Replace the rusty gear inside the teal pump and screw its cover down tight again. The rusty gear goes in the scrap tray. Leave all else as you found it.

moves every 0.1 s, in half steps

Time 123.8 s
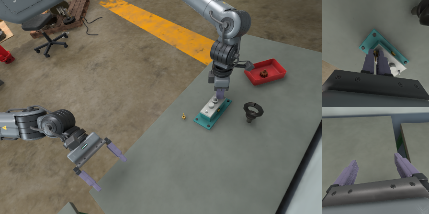C552 R439627287559562448442488419094e319571311 L531649367500600500482500402012e492552422

hold
hold
L500500500500522500500
L501500498500544500500
L501500498500536500500
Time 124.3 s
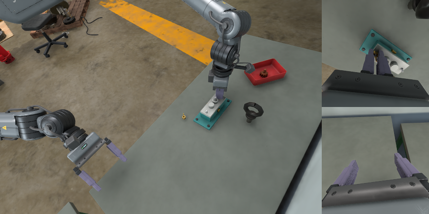C552 R439627287559562448442488419094e319571311 L531649367500600500468500405013e492551422

hold
hold
L500500500498510499510
L500500500498510499506
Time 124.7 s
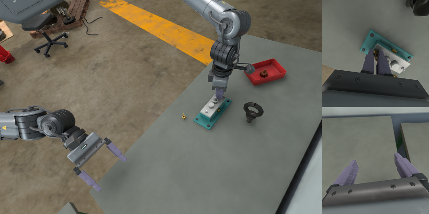C552 R439627287559562448442488419094e319571311 L531649367500600500465500406013e492551422

hold
hold
L500496497
L500480500
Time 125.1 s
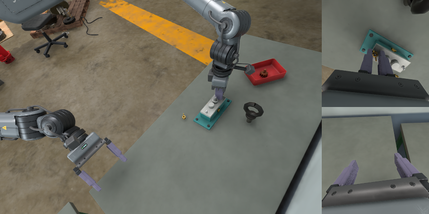C552 R439627287559562448442488419094e319571311 L531649367500600500462500408019e493551423

L498464499500498500500
L488456496500480500500
L470458490502456501509
L452474484502428501500
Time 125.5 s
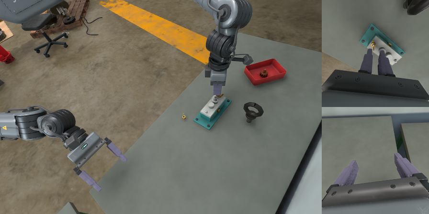C552 R439627287560562449442488419094e319571311 L527639365500600500484500401019e496550428

L437490478500408500500
L431500476500398500500
L431502476500394500500
L432502474500396500500e484516491
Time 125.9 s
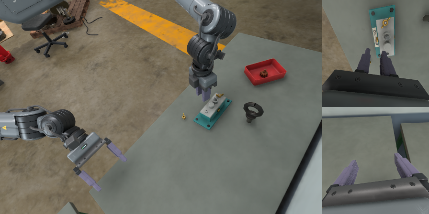C552 R439627287559562448442488419094e319571311 L512639360500600500557499418028e492557429

L431504476500396500500e494500488
L432508477500396503500e491504486
L434516478500398503500e482514484
L442544481500414500500e479516482
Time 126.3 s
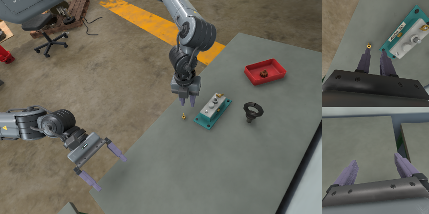C552 R439627287559562448442488419094e319571311 L497642355500600500598500480028e489559426

L456572485500436500500e472522481
L476578492500462500500e470524483
L492568497500484500500
L500552500
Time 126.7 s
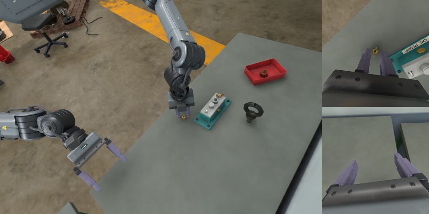C552 R439627287559562448442488419094e319571311 L493658353500600501600500504028e483563422

L500536500
L500520500
hold
hold
hold
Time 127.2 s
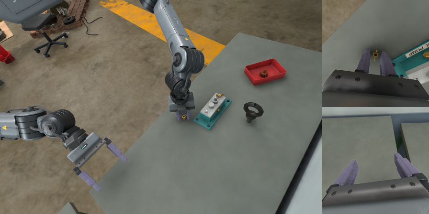C552 R439627287559562448442488419094e319571311 L493661353500600500600500504028e481565421

L502500501
L500500503500500500482
hold
hold
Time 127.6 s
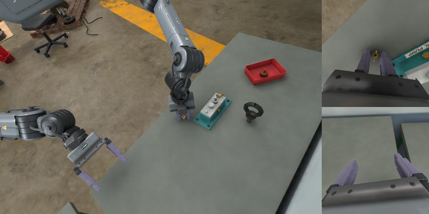C552 R439627287559562448442488419094e319571311 L493661354500600500600500504026e482565421

hold
hold
L500500500500500500495
L500496500
L503478500500496500500
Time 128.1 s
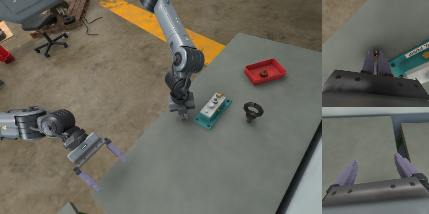C552 R439627287559562448442488419094e319571311 L493661354500600500600500504013e482565422

L506460499500486500500
L514456498500458500500
L524460495500432500500
L528468493499414502500
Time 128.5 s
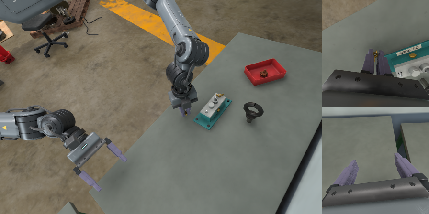C552 R439627287559562449442488419094e319571311 L495653353500600500597500526013e484564423

L530476493500404500500
L531480496500400500500
L532480494500400500500
L532480494500400500500
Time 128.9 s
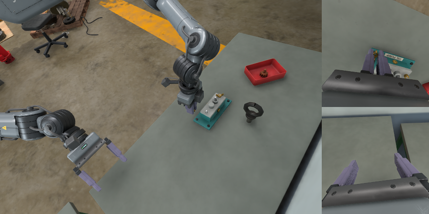C552 R439627287559562448442488419094e319571311 L503647352500600500547500588013e483563421

L532478494500402500500
L532478494500402500500
L532478494500400500500
L532478491500400500500e490502490
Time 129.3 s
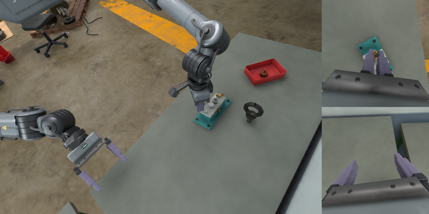C552 R439627287559562448442488419094e319571311 L510642351500600500473500596013e483561419

L532480491500406500500e479518494
L525494496501420498500e477526500
L518508499501440498500e479526504
L511522498498466499500e482524507
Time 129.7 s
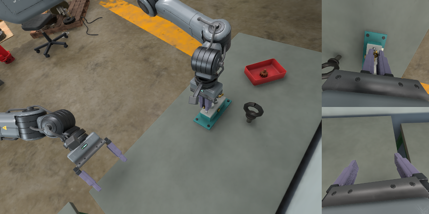C552 R439627287559562449442488419094e319571311 L515641349499600500423499564013e478565418

L507528500498486499500e487518508
L502520501e491512506
hold
L501500498
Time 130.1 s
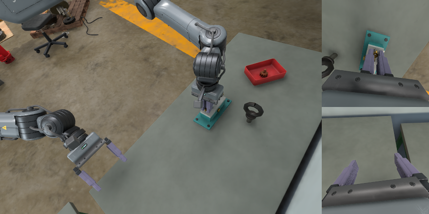C552 R439627287559562448442488419094e319571311 L516645349500600500419500559013e476568419

hold
L500500500
L498502499
L498504499e494504498
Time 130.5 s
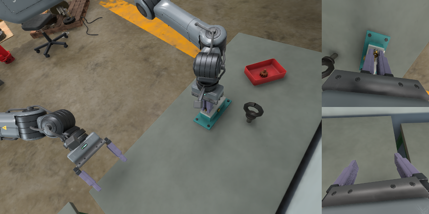C552 R439627287559562448442488419094e319571311 L516645349500600500419500559013e477568419

L498506499e493508500
L500506500e493508500
L500508500e493506500
L500508500500498500500e493506500
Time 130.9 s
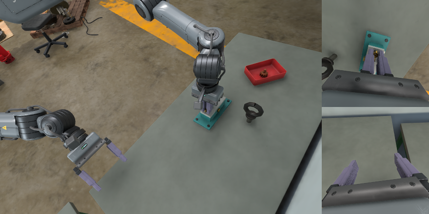C552 R439627287559562448442488419094e319571311 L516646349500600500419500559013e475569419

L500512500e494508501
L500516500e494508501
Le496506502
hold
